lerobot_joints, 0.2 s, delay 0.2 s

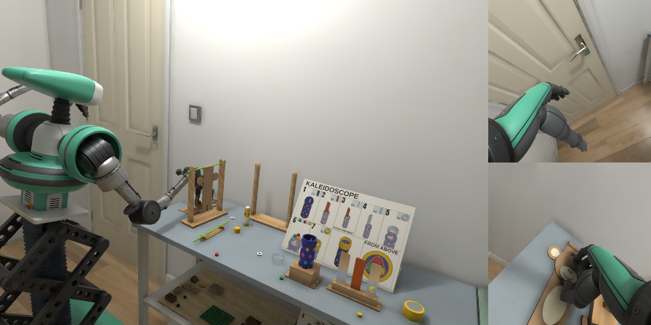R joints 36 13 -11 85 11 -72 10, 634 -217 8, 1 -1 -100, 100 1 1, 13, tips 17 27 107, 17 66 108, 6 44 65, -10 42 58, -22 41 52. L joints 77 110 -36 112 105 -80 9, 381 462 380, 0 0 -100, -100 0 0, 96, tips 15 12 123, 21 -106 124, 4 -106 125, -13 -107 122, -28 -104 102. Torso joints 208. Base. Camera -552 -1209 677, 81 52 -27, 56 -83 8
{"right_j1.pos": 36.4, "right_j2.pos": 13.1, "right_j3.pos": -11.4, "right_j4.pos": 85.4, "right_j5.pos": 11.0, "right_j6.pos": -72.4, "right_j7.pos": 9.6, "right_grip.pos": 14, "right_thumb_x.pos": 16.9, "right_thumb_y.pos": 26.6, "right_thumb_z.pos": 106.5, "right_index_x.pos": 17.3, "right_index_y.pos": 66.3, "right_index_z.pos": 108.0, "right_middle_x.pos": 6.4, "right_middle_y.pos": 43.8, "right_middle_z.pos": 65.5, "right_ring_x.pos": -9.6, "right_ring_y.pos": 41.7, "right_ring_z.pos": 58.1, "right_little_x.pos": -21.8, "right_little_y.pos": 41.1, "right_little_z.pos": 52.4, "left_j1.pos": 77.5, "left_j2.pos": 110.5, "left_j3.pos": -36.2, "left_j4.pos": 112.0, "left_j5.pos": 105.1, "left_j6.pos": -80.3, "left_j7.pos": 9.3, "left_grip.pos": 100, "left_thumb_x.pos": 15.0, "left_thumb_y.pos": 12.0, "left_thumb_z.pos": 123.1, "left_index_x.pos": 21.1, "left_index_y.pos": -105.7, "left_index_z.pos": 124.2, "left_middle_x.pos": 4.0, "left_middle_y.pos": -106.2, "left_middle_z.pos": 125.3, "left_ring_x.pos": -12.6, "left_ring_y.pos": -106.9, "left_ring_z.pos": 121.5, "left_little_x.pos": -28.2, "left_little_y.pos": -104.4, "left_little_z.pos": 102.2, "t1.pos": 208.1, "forward.pos": 0.0, "left.pos": 0.0, "turn_left.pos": 0.0}

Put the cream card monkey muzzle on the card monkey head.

{"right_j1.pos": 36.3, "right_j2.pos": 13.2, "right_j3.pos": -11.3, "right_j4.pos": 85.6, "right_j5.pos": 11.1, "right_j6.pos": -72.4, "right_j7.pos": 9.5, "right_grip.pos": 12, "right_thumb_x.pos": 16.9, "right_thumb_y.pos": 27.6, "right_thumb_z.pos": 106.4, "right_index_x.pos": 17.3, "right_index_y.pos": 65.4, "right_index_z.pos": 107.9, "right_middle_x.pos": 6.4, "right_middle_y.pos": 43.8, "right_middle_z.pos": 65.4, "right_ring_x.pos": -9.7, "right_ring_y.pos": 41.1, "right_ring_z.pos": 58.7, "right_little_x.pos": -21.3, "right_little_y.pos": 40.3, "right_little_z.pos": 52.9, "left_j1.pos": 77.5, "left_j2.pos": 110.5, "left_j3.pos": -36.1, "left_j4.pos": 111.9, "left_j5.pos": 105.1, "left_j6.pos": -80.3, "left_j7.pos": 9.3, "left_grip.pos": 100, "left_thumb_x.pos": 15.0, "left_thumb_y.pos": 12.0, "left_thumb_z.pos": 123.1, "left_index_x.pos": 21.1, "left_index_y.pos": -105.7, "left_index_z.pos": 124.2, "left_middle_x.pos": 4.0, "left_middle_y.pos": -106.2, "left_middle_z.pos": 125.3, "left_ring_x.pos": -12.6, "left_ring_y.pos": -106.9, "left_ring_z.pos": 121.5, "left_little_x.pos": -28.2, "left_little_y.pos": -104.4, "left_little_z.pos": 102.2, "t1.pos": 208.0, "forward.pos": 0.0, "left.pos": 0.2, "turn_left.pos": 0.0}
